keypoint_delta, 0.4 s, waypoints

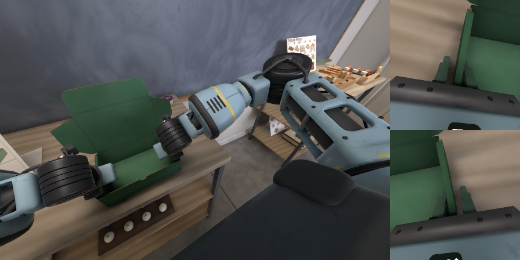R -89 405 324, -18 85 49, 86 -11 50, 24. L -304 410 202, -32 85 41, 87 9 49, 24. Base. Camera 432, 0 68 74, 100 0 0

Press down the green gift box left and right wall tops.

R500510501507500503499500499 L499510501491500494499499498 B500500500
